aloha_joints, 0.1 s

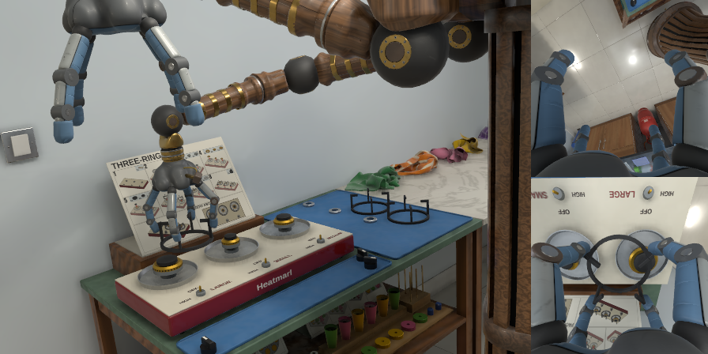R joints 4 82 -96 66 86 -82 38, 745 118 200, -2 0 -100, 91 42 -2, 139, tips 0 -80 179, 79 -1 179, 0 78 179, -79 -1 179. L joints -6 113 72 116 -118 -96 -25, 359 626 580, 0 0 -100, 0 -100 0, 195, tips 0 110 179, 110 0 179, 0 -110 179, -110 0 179. Torso joints 445. Base. Camera -171 1145 661, 51 -82 -25, -86 -51 -10
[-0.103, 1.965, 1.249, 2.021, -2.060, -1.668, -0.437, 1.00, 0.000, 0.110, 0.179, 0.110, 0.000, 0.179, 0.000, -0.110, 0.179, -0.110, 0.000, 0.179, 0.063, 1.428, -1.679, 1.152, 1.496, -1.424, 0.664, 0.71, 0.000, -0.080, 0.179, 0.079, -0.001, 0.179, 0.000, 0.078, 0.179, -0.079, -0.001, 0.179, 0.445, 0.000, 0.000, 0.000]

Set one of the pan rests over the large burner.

[-0.104, 1.966, 1.248, 2.021, -2.062, -1.670, -0.437, 1.00, 0.000, 0.110, 0.179, 0.110, 0.000, 0.179, 0.000, -0.110, 0.179, -0.110, 0.000, 0.179, -0.055, 1.419, -1.670, 0.981, 1.499, -1.403, 0.610, 0.63, 0.000, -0.070, 0.179, 0.060, 0.001, 0.178, 0.000, 0.061, 0.178, -0.059, 0.000, 0.178, 0.444, 0.000, 0.000, 0.000]
